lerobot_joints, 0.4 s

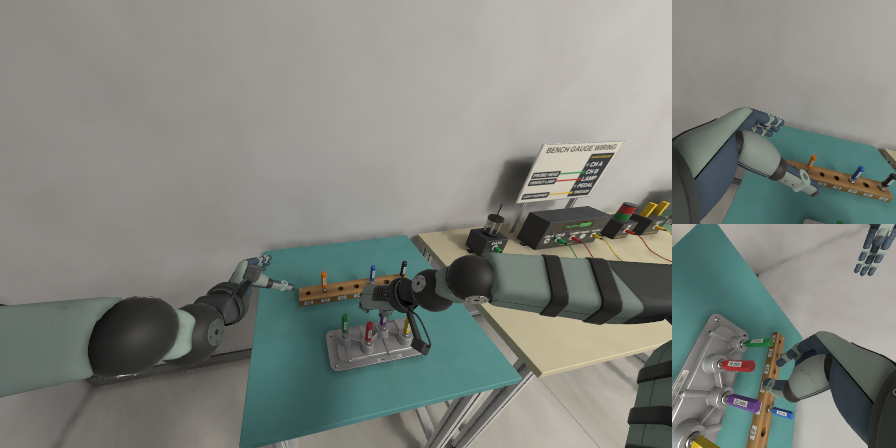R joints 140 53 46 129 38 5 -84, 472 -172 178, 32 -18 -93, 50 86 1, 13, tips 14 20 104, 13 56 106, 5 37 54, -9 36 48. L joints 142 33 61 133 49 35 58, 503 39 313, 46 -74 -49, -86 -50 -5, 81, tips 13 10 103, 18 -89 104, 3 -89 105, -11 -90 102. Torso joints 737. Base. Camera 142 -17 643, 84 -16 -52, -18 -98 0
{"right_j1.pos": 140.3, "right_j2.pos": 52.7, "right_j3.pos": 46.4, "right_j4.pos": 128.6, "right_j5.pos": 37.9, "right_j6.pos": 5.1, "right_j7.pos": -83.9, "right_grip.pos": 17, "right_thumb_x.pos": 14.0, "right_thumb_y.pos": 20.4, "right_thumb_z.pos": 104.5, "right_index_x.pos": 13.4, "right_index_y.pos": 55.9, "right_index_z.pos": 105.8, "right_middle_x.pos": 5.5, "right_middle_y.pos": 37.0, "right_middle_z.pos": 54.5, "right_ring_x.pos": -8.5, "right_ring_y.pos": 35.9, "right_ring_z.pos": 47.8, "left_j1.pos": 142.0, "left_j2.pos": 32.7, "left_j3.pos": 61.2, "left_j4.pos": 132.8, "left_j5.pos": 49.3, "left_j6.pos": 35.1, "left_j7.pos": 57.5, "left_grip.pos": 100, "left_thumb_x.pos": 12.6, "left_thumb_y.pos": 10.3, "left_thumb_z.pos": 103.3, "left_index_x.pos": 17.8, "left_index_y.pos": -89.0, "left_index_z.pos": 104.3, "left_middle_x.pos": 3.3, "left_middle_y.pos": -89.5, "left_middle_z.pos": 105.3, "left_ring_x.pos": -10.6, "left_ring_y.pos": -90.1, "left_ring_z.pos": 102.1, "t1.pos": 736.5, "forward.pos": 0.0, "left.pos": 0.0, "turn_left.pos": 0.0}

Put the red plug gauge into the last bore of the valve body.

{"right_j1.pos": 151.5, "right_j2.pos": 61.8, "right_j3.pos": 46.0, "right_j4.pos": 125.0, "right_j5.pos": 47.0, "right_j6.pos": -11.4, "right_j7.pos": -88.5, "right_grip.pos": 24, "right_thumb_x.pos": 13.6, "right_thumb_y.pos": 17.2, "right_thumb_z.pos": 104.4, "right_index_x.pos": 13.1, "right_index_y.pos": 60.1, "right_index_z.pos": 105.8, "right_middle_x.pos": 5.5, "right_middle_y.pos": 36.5, "right_middle_z.pos": 61.4, "right_ring_x.pos": -8.5, "right_ring_y.pos": 33.4, "right_ring_z.pos": 54.3, "left_j1.pos": 141.8, "left_j2.pos": 32.8, "left_j3.pos": 61.1, "left_j4.pos": 132.7, "left_j5.pos": 49.2, "left_j6.pos": 35.3, "left_j7.pos": 57.3, "left_grip.pos": 100, "left_thumb_x.pos": 12.6, "left_thumb_y.pos": 10.3, "left_thumb_z.pos": 103.3, "left_index_x.pos": 17.8, "left_index_y.pos": -89.0, "left_index_z.pos": 104.3, "left_middle_x.pos": 3.3, "left_middle_y.pos": -89.5, "left_middle_z.pos": 105.3, "left_ring_x.pos": -10.6, "left_ring_y.pos": -90.1, "left_ring_z.pos": 102.1, "t1.pos": 737.0, "forward.pos": 0.2, "left.pos": -0.1, "turn_left.pos": 0.0}
